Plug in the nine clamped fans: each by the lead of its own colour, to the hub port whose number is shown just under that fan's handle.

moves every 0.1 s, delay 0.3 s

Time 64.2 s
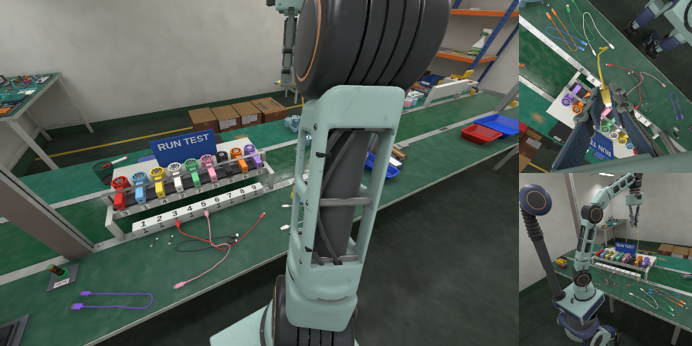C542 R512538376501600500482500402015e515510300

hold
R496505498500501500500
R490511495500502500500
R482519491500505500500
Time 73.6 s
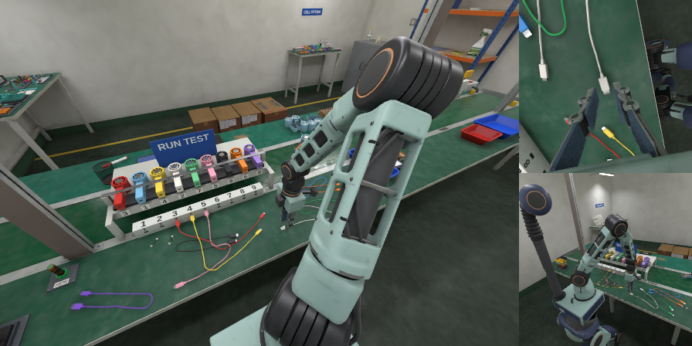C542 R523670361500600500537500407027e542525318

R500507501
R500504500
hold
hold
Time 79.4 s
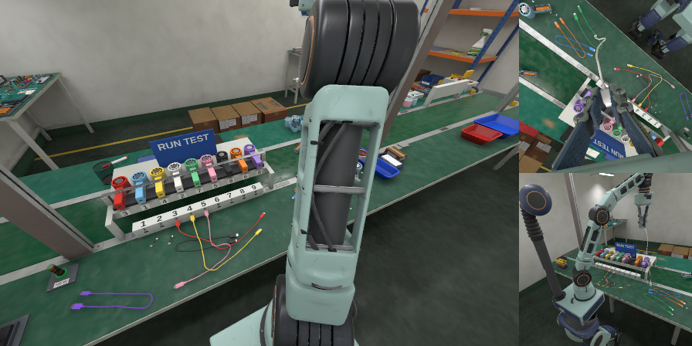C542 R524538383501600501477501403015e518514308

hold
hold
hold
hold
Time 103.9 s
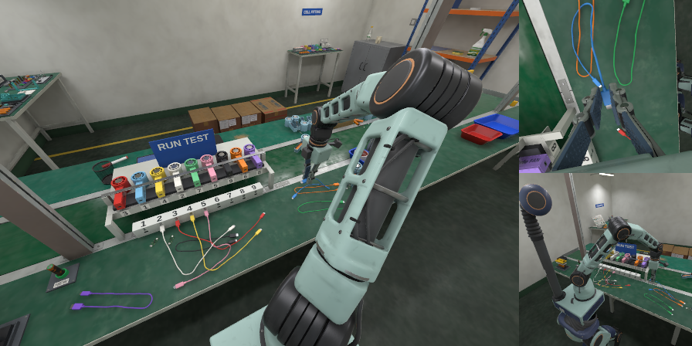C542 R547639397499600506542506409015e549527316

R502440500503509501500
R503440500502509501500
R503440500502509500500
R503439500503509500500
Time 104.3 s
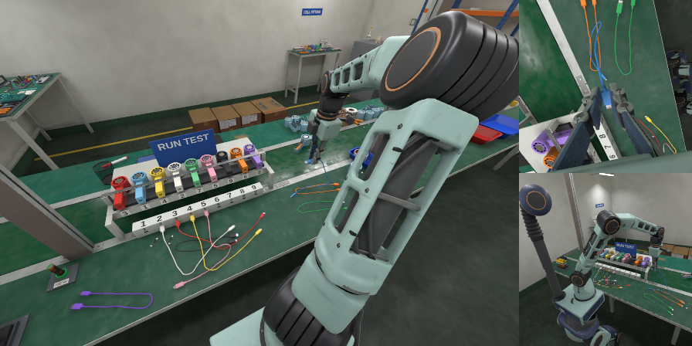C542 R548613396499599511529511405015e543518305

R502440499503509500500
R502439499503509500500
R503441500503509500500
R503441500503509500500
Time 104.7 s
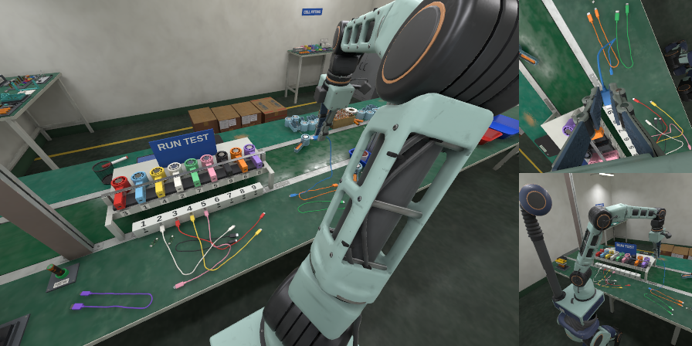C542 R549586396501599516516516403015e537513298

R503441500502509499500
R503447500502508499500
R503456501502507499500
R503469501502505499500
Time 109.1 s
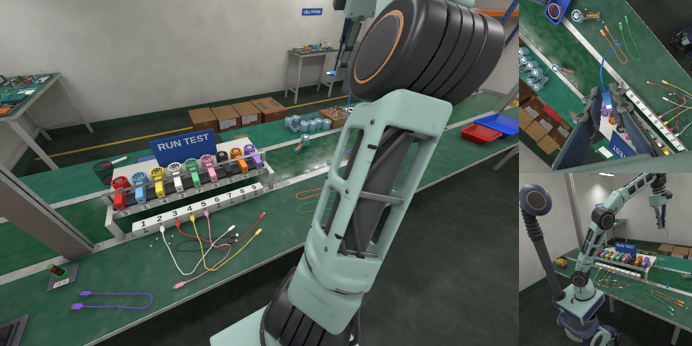C542 R551537396507597523491524403015e534515305

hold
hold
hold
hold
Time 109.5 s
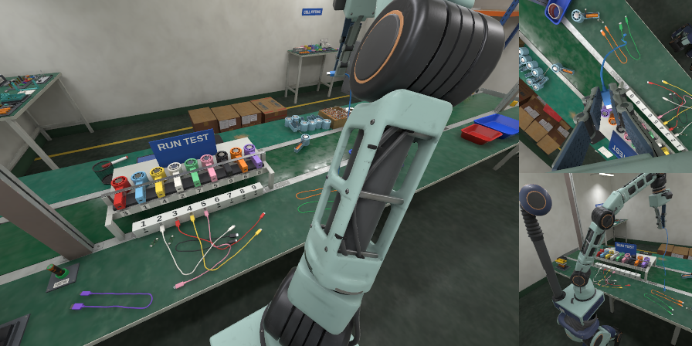C542 R551537396507597523491524403015e534515305

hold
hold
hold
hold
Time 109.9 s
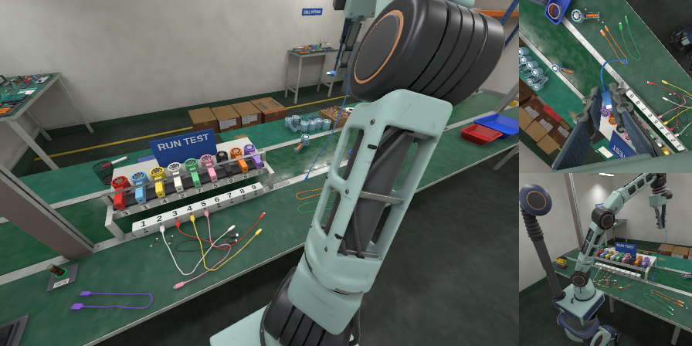C542 R551537396507597523491524403015e534515305

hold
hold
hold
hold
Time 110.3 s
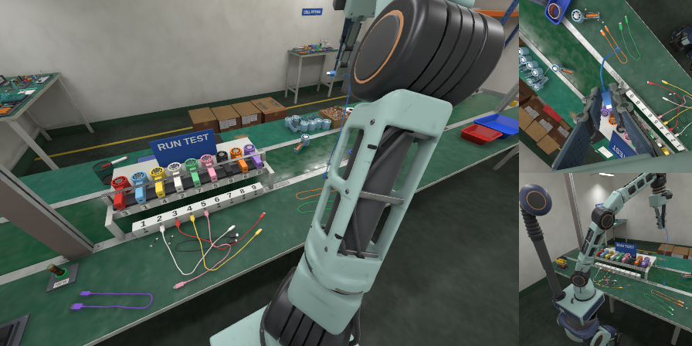C542 R551537396507597523491524403015e534515305

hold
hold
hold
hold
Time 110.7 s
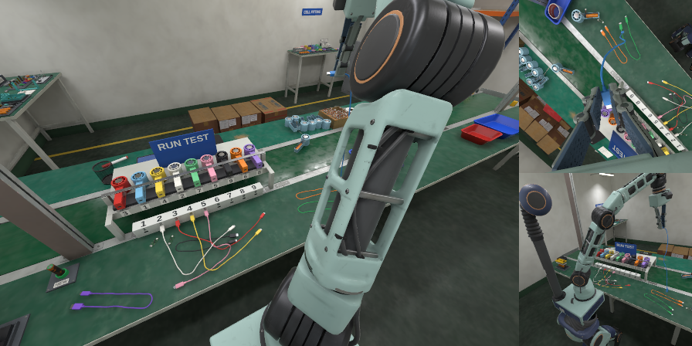C542 R551537396507597523491524403015e534515305

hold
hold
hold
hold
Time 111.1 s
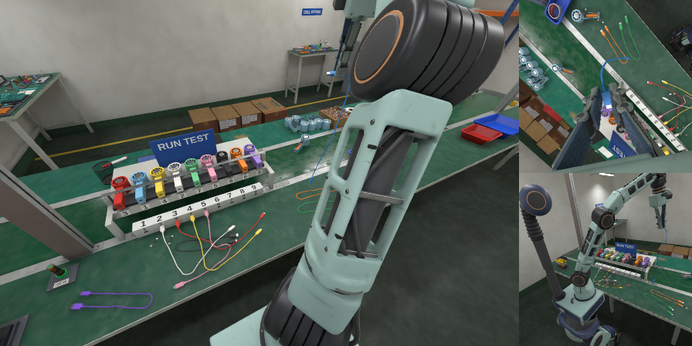C542 R551537396507597523491524403015e534515305

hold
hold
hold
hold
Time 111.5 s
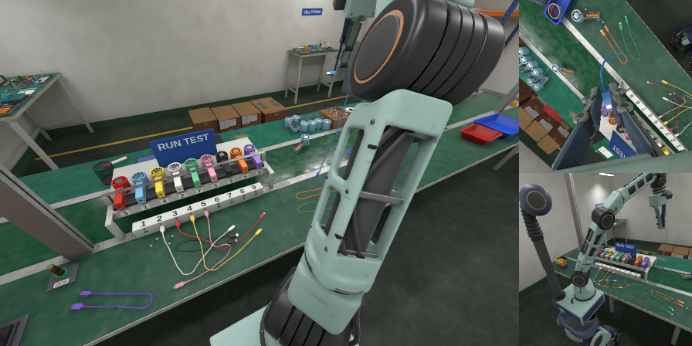C542 R551537396507597523491524403015e534515305

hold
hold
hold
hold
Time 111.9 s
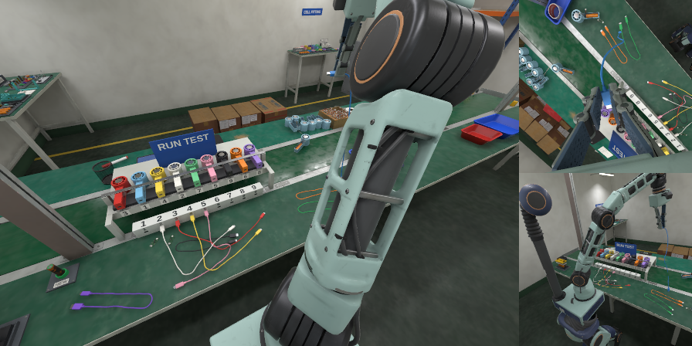C542 R551537396507597523491524403015e534515305

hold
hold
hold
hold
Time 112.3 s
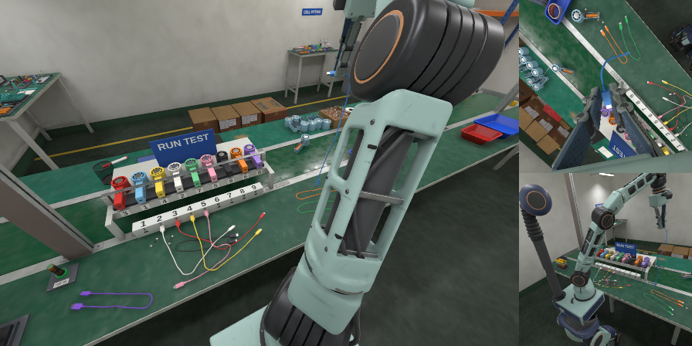C542 R551537396507597523491524403015e534515305

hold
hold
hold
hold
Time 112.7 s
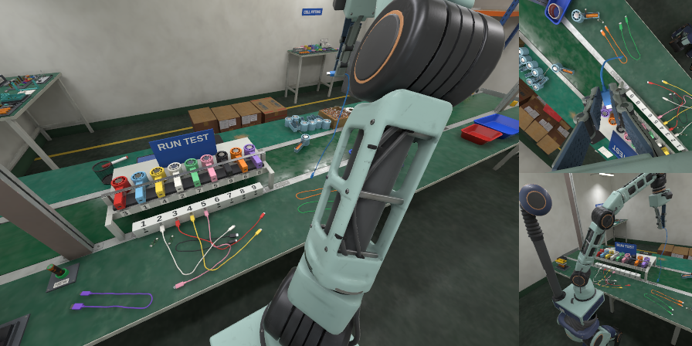C542 R551537396507597523491524403015e534515305

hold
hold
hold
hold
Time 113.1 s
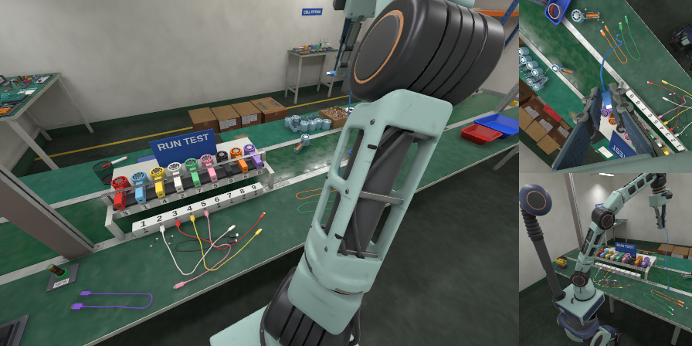C542 R551537396507597523491524403015e534515305

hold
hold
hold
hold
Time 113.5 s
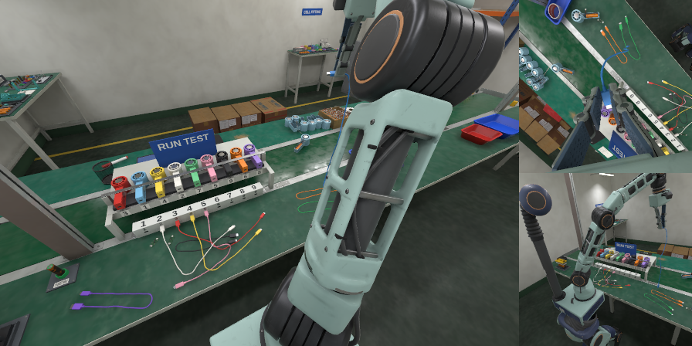C542 R551537396507597523491524403015e534515305

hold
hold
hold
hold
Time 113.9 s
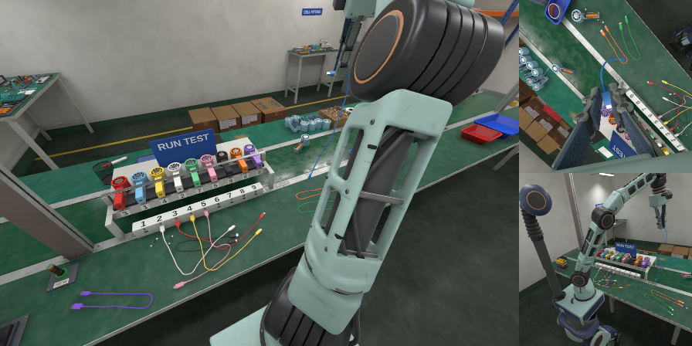C542 R551537396507597523491524403015e534515305

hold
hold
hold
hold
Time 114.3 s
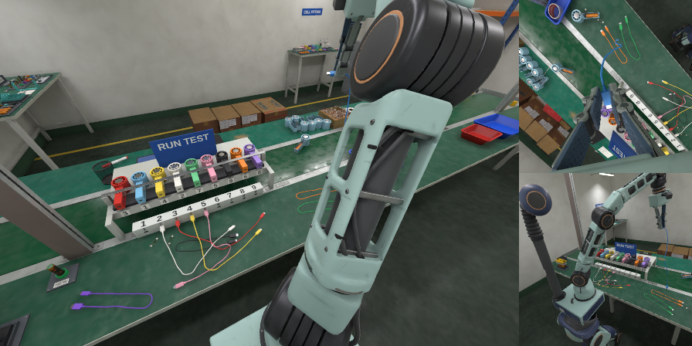C542 R551537396507597523491524403015e534515305

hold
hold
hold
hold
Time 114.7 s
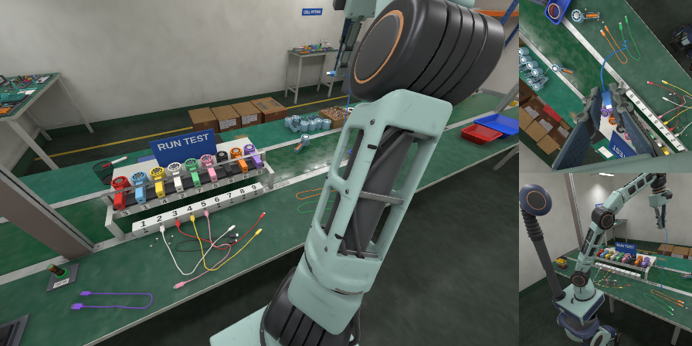C542 R551537396507597523491524403015e534515305

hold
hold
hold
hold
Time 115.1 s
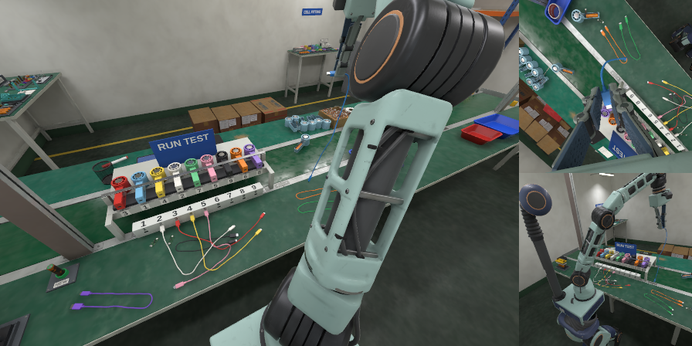C542 R551537396507597523491524403015e534515305

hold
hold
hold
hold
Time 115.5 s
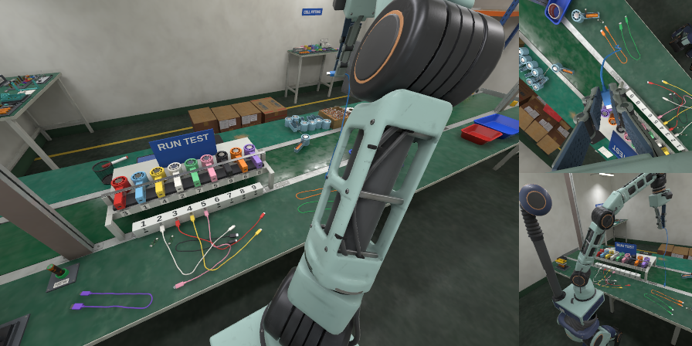C542 R551537396507597523491524403015e534515305

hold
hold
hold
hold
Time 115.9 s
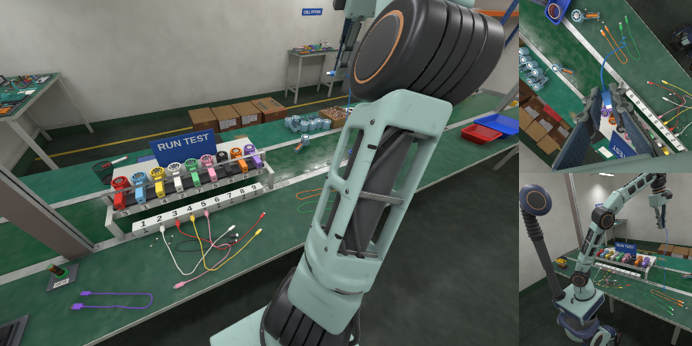C542 R551537396507597523491524403015e534515305

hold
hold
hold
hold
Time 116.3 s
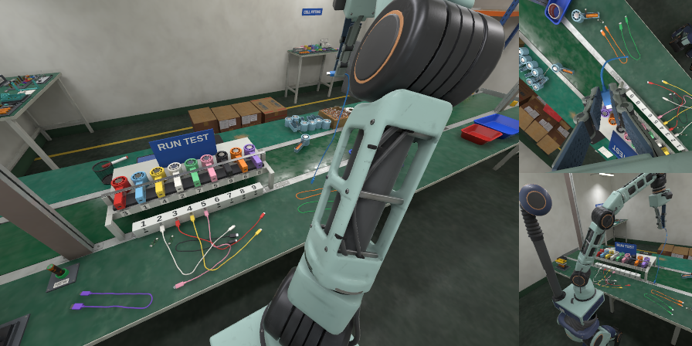C542 R551537396507597523491524403015e534515305

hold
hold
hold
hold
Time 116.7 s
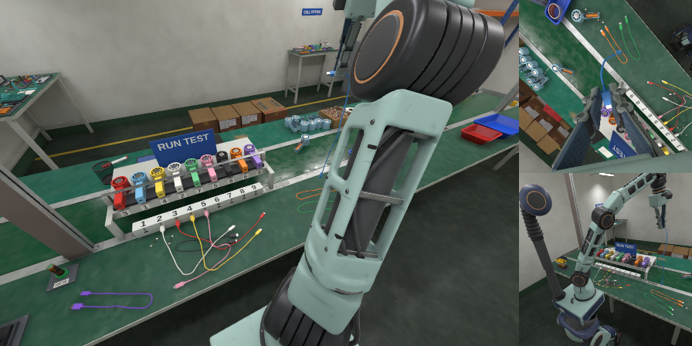C542 R551537396507597523491524403015e534515305

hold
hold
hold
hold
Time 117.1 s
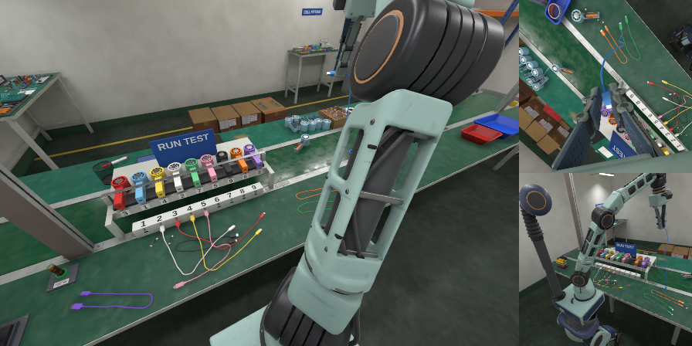C542 R551537396507597523491524403015e534515305

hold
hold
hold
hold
